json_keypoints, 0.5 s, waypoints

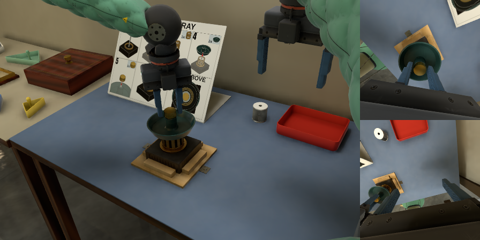R 814 -356 282, 0 0 -100, 0 -100 0, 110. L 732 -97 155, 0 0 -100, 77 -64 0, 38. Base. Camera 240 -564 570, 62 55 -55, 63 -78 -7
{"right": {"points": [814.8, -355.4, 402.3, 814.3, -290.5, 282.3, 814.4, -420.5, 282.4]}, "left": {"points": [732.1, -96.5, 274.8, 754.6, -115.4, 154.9, 709.8, -78.4, 154.7]}, "base": [0.0, 0.0, 0.000]}

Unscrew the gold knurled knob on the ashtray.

{"right": {"points": [814.0, -357.2, 402.4, 813.6, -292.2, 282.4, 813.6, -422.2, 282.4]}, "left": {"points": [730.4, -98.2, 274.7, 724.6, -126.7, 154.7, 737.3, -70.0, 154.7]}, "base": [0.1, 0.1, 0.000]}
